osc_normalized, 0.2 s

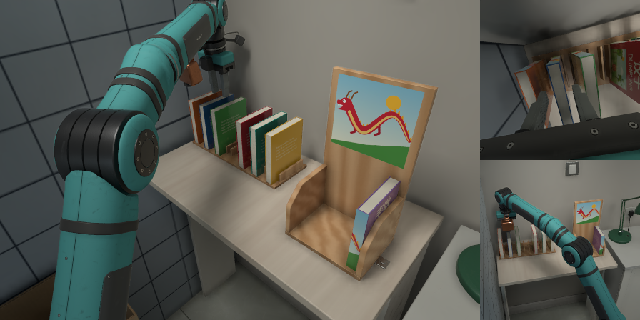R 907 -356 982, 3 -4 -100, -84 -55 0, 40. Base. Camera -32 -271 1350, 82 -11 -55, -18 -98 -6

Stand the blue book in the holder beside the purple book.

[-0.002, -0.001, 0.000, 0.000, 0.000, 0.000, 0.27, 0.000, 0.000, 0.000]
